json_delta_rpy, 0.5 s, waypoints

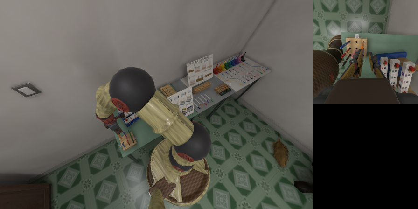R 451 220 182, 1 -1 -100, 100 1 1, 20. Camera 35 153 969, 47 -33 -82, -58 -82 0

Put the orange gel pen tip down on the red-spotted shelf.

{"arm": {"position": {"x": -14.8, "y": 26.1, "z": -6.8}, "rotation": {"roll": 0.9, "pitch": 0.2, "yaw": -0.5}}}
